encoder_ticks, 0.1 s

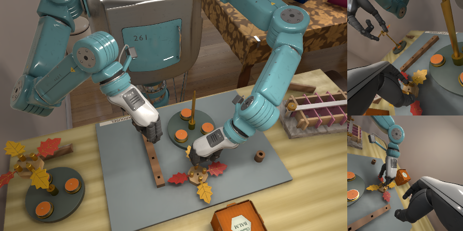R joints 69 28 -39 115 52 -100 29, 519 -109 204, 0 0 -100, 87 50 0, 20, tips 15 22 125, 16 71 125, 6 44 74. L joints 95 21 -97 68 119 -55 -55, 564 35 73, 0 -1 -100, 0 100 -1, 20, tips 15 -22 125, 15 -72 126, 7 -43 72. Torso joints 248. Base. Camera 874 -144 715, -60 17 -78, 29 96 -1
2837,2362,1600,3352,2639,911,2374,20,15,22,125,16,71,125,6,44,74,3131,2289,945,2825,3403,1423,1425,20,15,-22,125,15,-72,126,7,-43,72,248,0,0,2048

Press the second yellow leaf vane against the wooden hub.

2837,2362,1599,3351,2639,911,2374,20,15,22,124,15,72,125,6,43,74,3122,2286,945,2818,3399,1426,1419,20,15,-22,125,15,-71,125,7,-44,74,248,0,0,2048
